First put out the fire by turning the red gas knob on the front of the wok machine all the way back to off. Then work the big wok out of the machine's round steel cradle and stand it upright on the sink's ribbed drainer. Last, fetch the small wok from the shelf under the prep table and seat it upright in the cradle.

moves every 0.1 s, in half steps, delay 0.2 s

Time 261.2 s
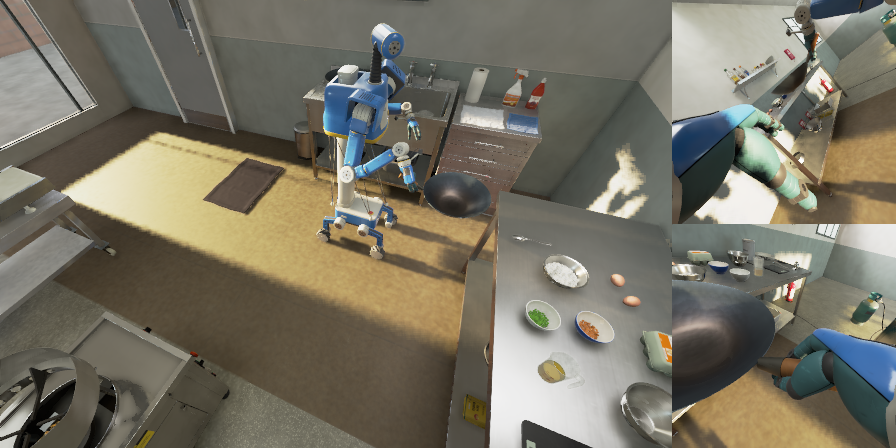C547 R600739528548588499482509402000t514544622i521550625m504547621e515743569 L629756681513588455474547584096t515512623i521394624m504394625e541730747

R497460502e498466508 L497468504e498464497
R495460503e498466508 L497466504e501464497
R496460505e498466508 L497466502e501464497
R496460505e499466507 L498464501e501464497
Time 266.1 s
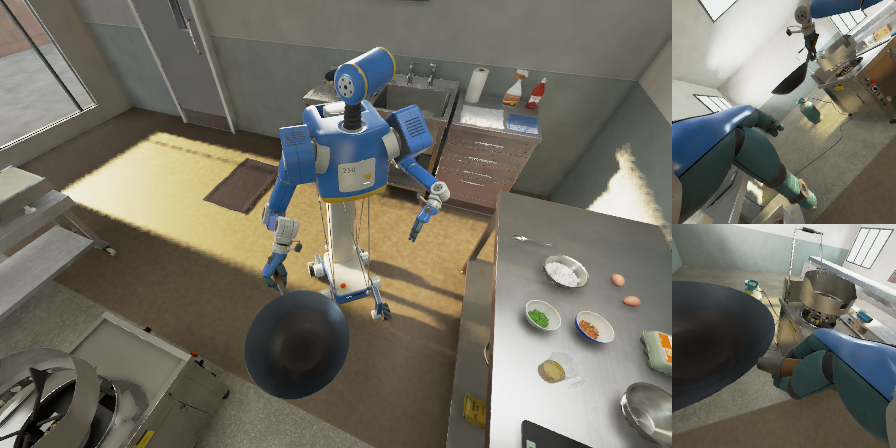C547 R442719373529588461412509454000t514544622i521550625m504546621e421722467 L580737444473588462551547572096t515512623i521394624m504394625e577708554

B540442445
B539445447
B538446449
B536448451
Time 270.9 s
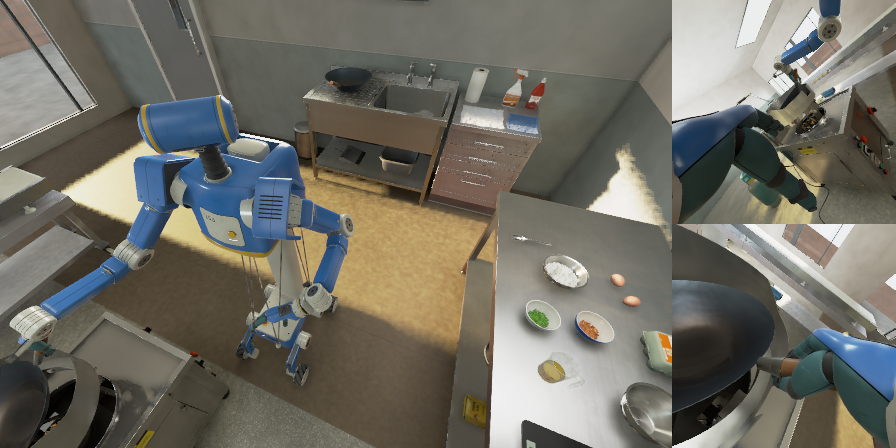C547 R253738324501598480404507528000t515544622i521550625m504546621e306705404 L437737347455588485584547528096t515512623i521394624m504394625e500708437

R502516503
R502518503500500500500t508521491i498475486m501498499
R504518503t503507497i499491496m500499499
R504518500t500499500i500501500m500501500
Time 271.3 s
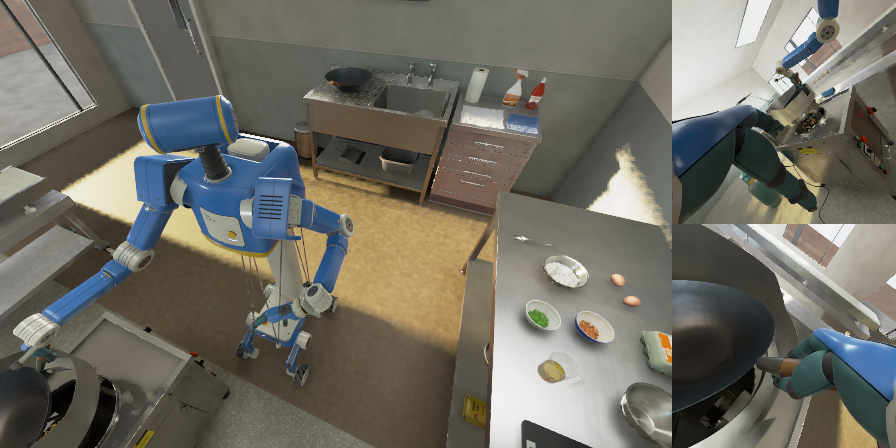C547 R252743322501598480404507528000t515544622i521550625m504546621e307706404 L437737347455588485584547528096t515512623i521394624m504394625e500708437

R503522501t500497500i500503500m499503500
R501524502t500499500i500500499m500501500
R501526502t500498500i500501499m500503500
R500526500t500494500i500506500m499508501e499500503
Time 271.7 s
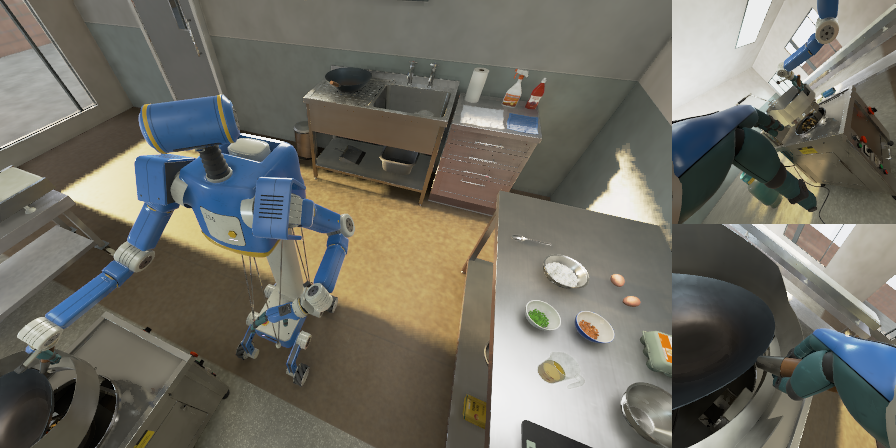C547 R252748322501598481404507528000t515542622i521553625m504548621e308706403 L437737347455588485584547528096t515512623i521394624m504394625e500708437

R500524500t500487501i500513500m499512502
R500520500t500485502i500513500m500513504
R502512499t501487501i500510499m501509503
Rt501491501m500505502
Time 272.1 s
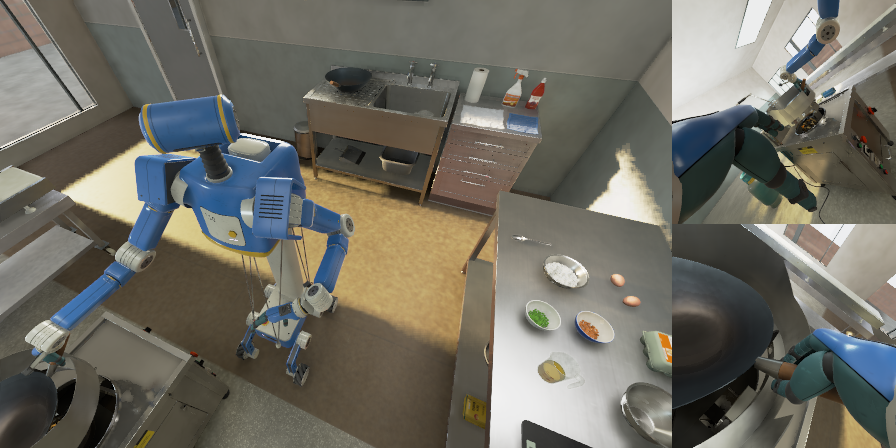C547 R252754322501598480404507528013t515532623i521563625m503557622e308706403 L437737347455588485584547528096t515512623i521394624m504394625e500708437

Rt500501500i500499500m501503501
Rt500505500i500496501
hold
Rt500504500
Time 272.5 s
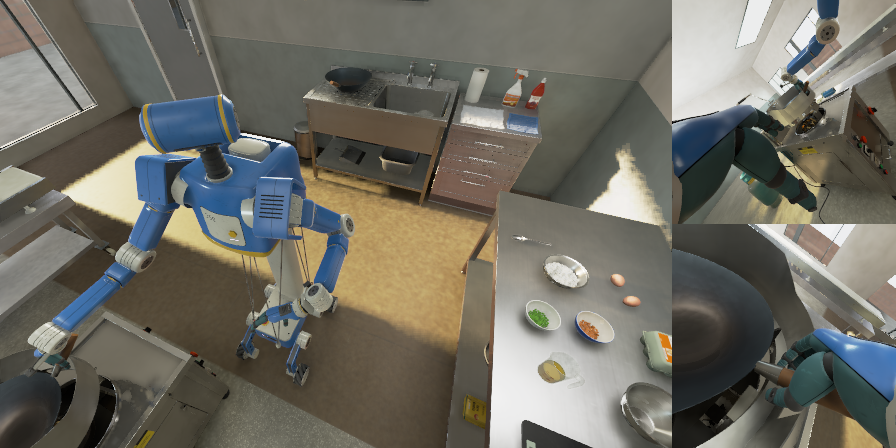C547 R252756321501598480404507528028t515523624i521568625m504564625e308706402 L437737347455588485584547528096t515512623i521394624m504394625e500708437

hold
R502498503i500499500
hold
hold
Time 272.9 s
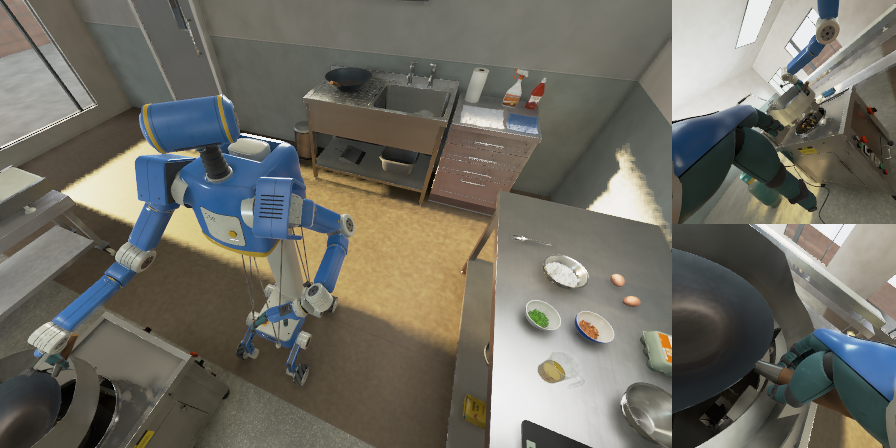C547 R252756322501598480404507528021t515529624i521565626m504565625e308706402 L437737347455588485584547528096t515512623i521394624m504394625e500708437

hold
Rt500492500i500508500m500508500
hold
hold
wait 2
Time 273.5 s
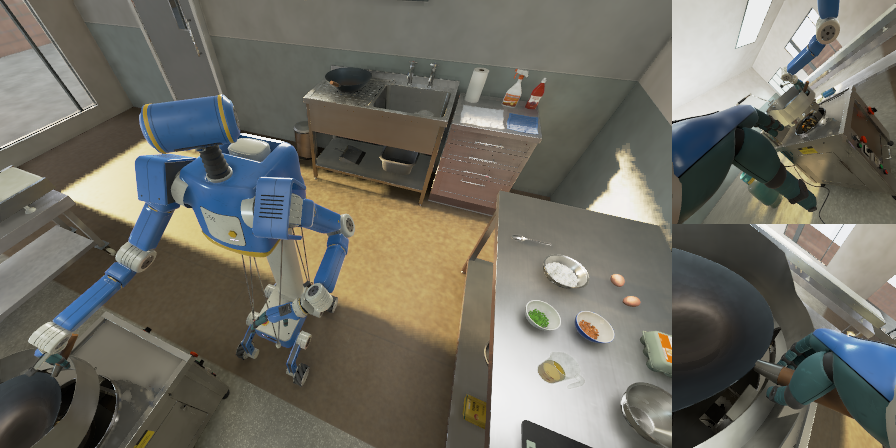C547 R252756322501598480404507528034t515522624i521572626m504571625e308706402 L437737347455588485584547528096t515512623i521394624m504394625e500708437

hold
R501488502
R501472502
R499450503
R501434502
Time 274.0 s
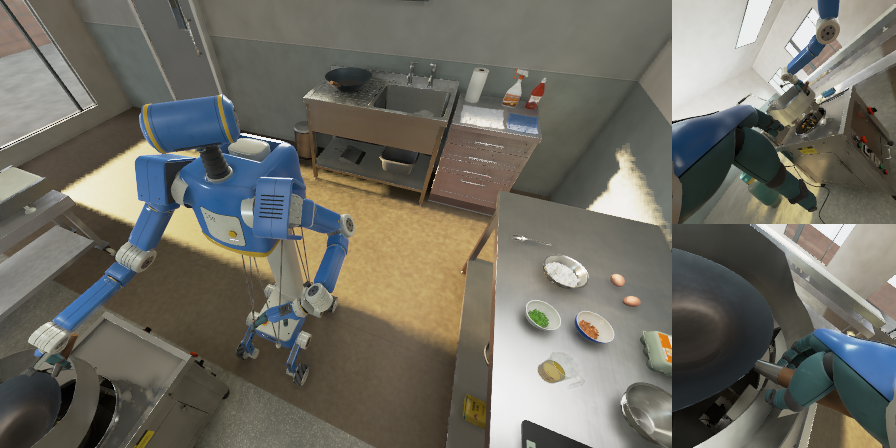C547 R252755322501598480404507528037t515521624i521573626m504573625e308706403 L437737347455588485584547528096t515512623i521394624m504394625e500708437

R503426505t500499500i500501500m500501500
R505424513
R513424532t500493500i500507500m500507500
R523430558
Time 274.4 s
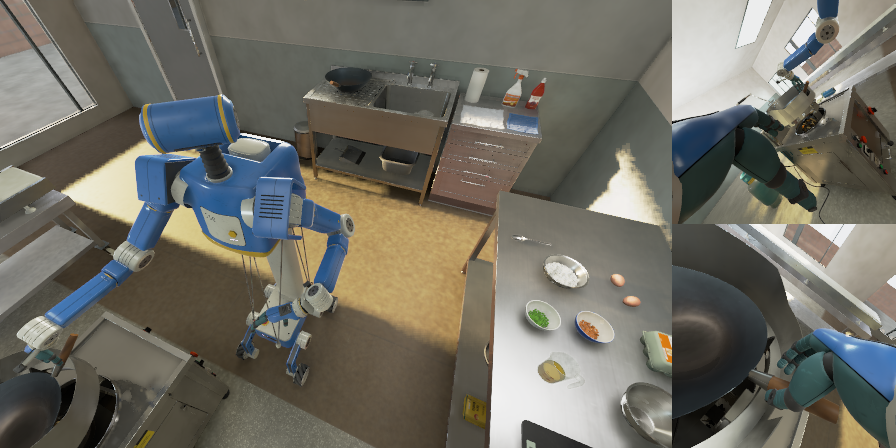C547 R253742322501598480404507528037t515521624i521573626m504573625e306705403 L437737347455588485584547528096t515512623i521394624m504394625e500708437

R534438582498500501500t500489500i500510500m500511500
R539444595497500502500t500491500i500508500m500508500e495530581
R544454604493500504500t500491500i500509500m500509500e502532593
R547468609489500504500t500492500i500507500m500507500e512536603
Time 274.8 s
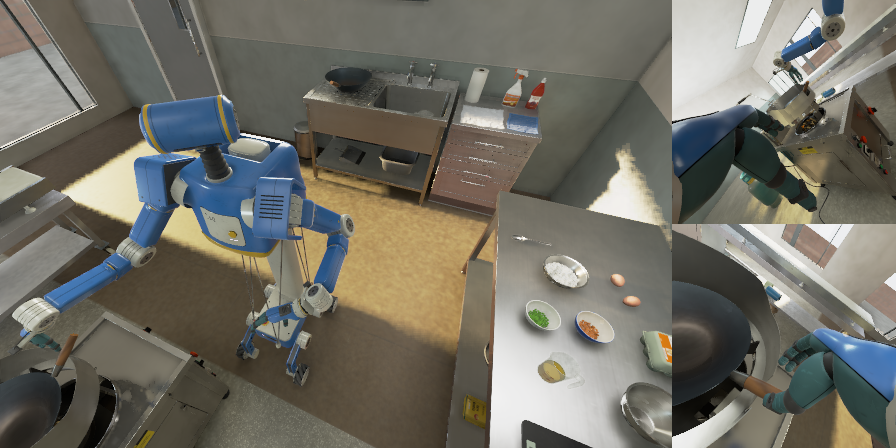C547 R257729334500598479404506528055t515512624i521582626m504582625e304710415 L437737347455588485584547528096t515512623i521394624m504394625e500708437

R548480611485500506500t500491500i500509500m500509500
R548486615483500507500t500492500i500507500m500508500
R545490605483500507500t500492500i500508500m500508500
R538492589485500506500
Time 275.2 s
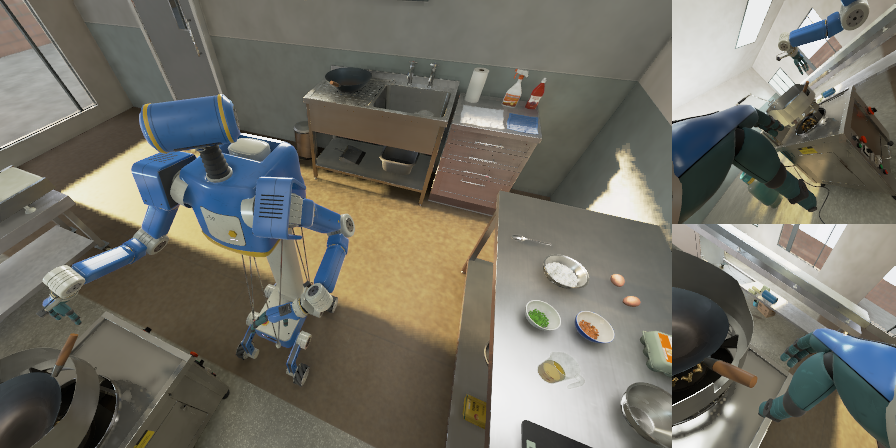C547 R266723355496595470404505528075t515502624i521592626m504592625e309717438 L437737347455588485584547528096t515512623i521394624m504394625e500708437

R527494560489500504500e529508573
R514496529
hold
hold
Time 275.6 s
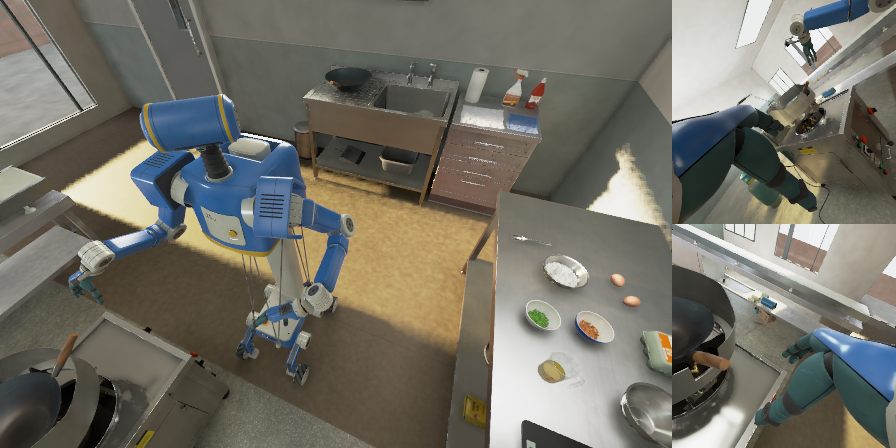C547 R273722370493592461404504527088t515495624i521599626m504598625e315720453 L437737347455588485584547528096t515512623i521394624m504394625e500708437

hold
hold
hold
hold
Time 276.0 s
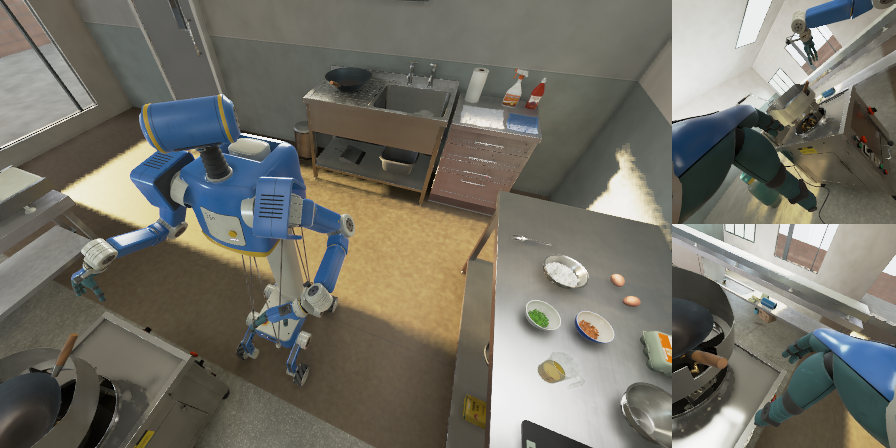C547 R273722370493592461404504527088t515495624i521599626m504598625e315720453 L437737347455588485584547528096t515512623i521394624m504394625e500708437

hold
hold
hold
hold
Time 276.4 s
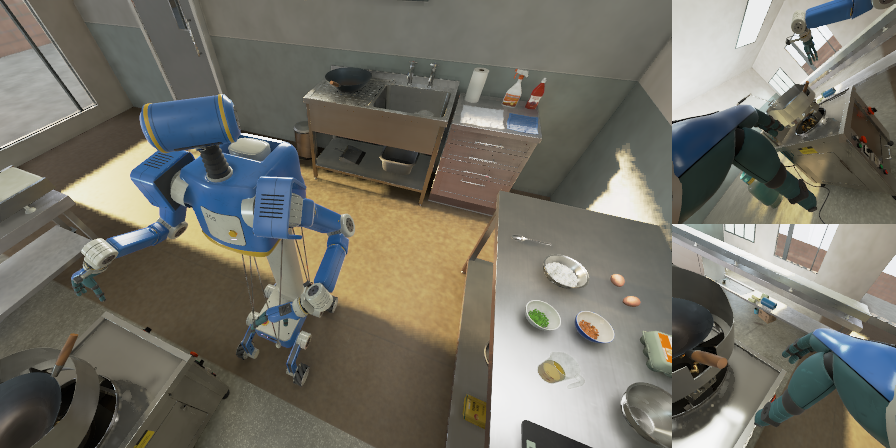C547 R273722370493592461404504527088t515495624i521599626m504598625e315720453 L437737347455588485584547528096t515512623i521394624m504394625e500708437

hold
hold
hold
hold
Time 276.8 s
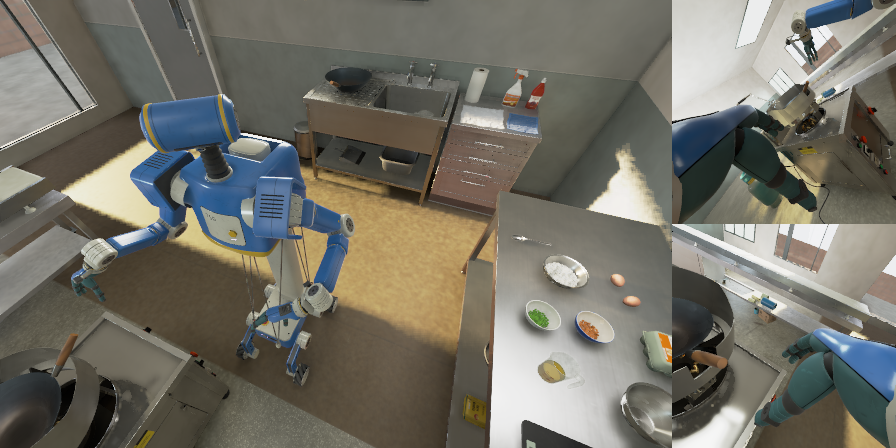C547 R273722370493592461404504527088t515495624i521599626m504598625e315720453 L437737347455588485584547528096t515512623i521394624m504394625e500708437

hold
hold
hold
hold
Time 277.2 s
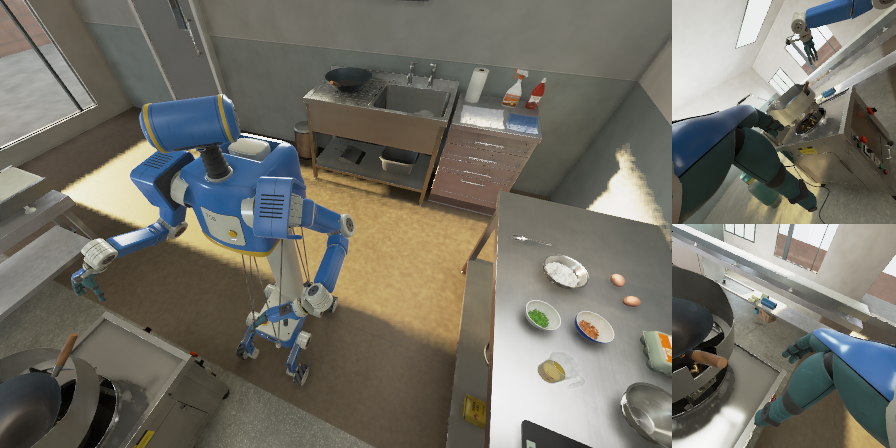C547 R273722370493592461404504527088t515495624i521599626m504598625e315720453 L437737347455588485584547528096t515512623i521394624m504394625e500708437

done
